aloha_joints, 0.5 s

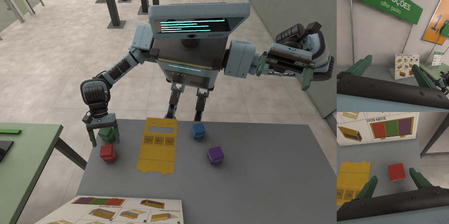R joints 91 38 -35 103 -122 91 16, 632 -226 106, 54 27 -80, 44 -90 -1, 88. L joints 53 93 35 138 -105 61 53, 423 330 427, 98 -18 -7, -18 -98 4, 110. Torso joints 330. Base. Camera 861 142 747, -57 -20 -79, -31 95 -2
[0.926, 1.624, 0.614, 2.409, -1.840, 1.065, 0.925, 1.00, 1.582, 0.663, -0.612, 1.792, -2.137, 1.585, 0.278, 0.80, 0.330, 0.000, 0.000, 0.000]

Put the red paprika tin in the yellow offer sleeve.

[0.927, 1.624, 0.614, 2.409, -1.840, 1.065, 0.924, 1.00, 1.520, 0.638, -0.646, 1.696, -2.190, 1.462, 0.216, 0.72, 0.330, 0.000, 0.000, 0.000]
